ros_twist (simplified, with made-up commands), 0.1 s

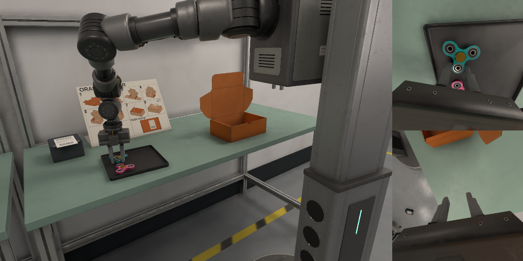R 529 -278 210, 0 0 -100, 98 18 0, 41. L 403 590 19, 0 0 -100, -18 -98 0, 28. Base. Camera -543 632 434, 88 -35 -32, -38 -92 -3

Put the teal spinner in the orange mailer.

right_twist: {linear: {x: 0.000, y: 0.000, z: 0.000}, angular: {x: 0.00, y: 0.00, z: 0.00}}
right_gripper: {position: 0.041}
left_twist: {linear: {x: 0.001, y: 0.000, z: 0.120}, angular: {x: 0.00, y: 0.00, z: 0.00}}
left_gripper: {position: 0.000}
cmd_vel: {linear: {x: 0.000, y: 0.000}, angular: {z: 0.00}}
